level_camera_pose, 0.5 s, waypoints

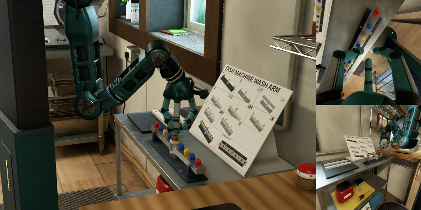R 67 471 1308, 0 100 0, -93 0 -37, 28, tips 0 -22 152, 19 11 153, -19 11 152. Base. Camera 621, 0 29 96, 100 -1 0
R517618577500600500407500463028t500500500i500500500m500500500 B500500500

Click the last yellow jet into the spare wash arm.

done
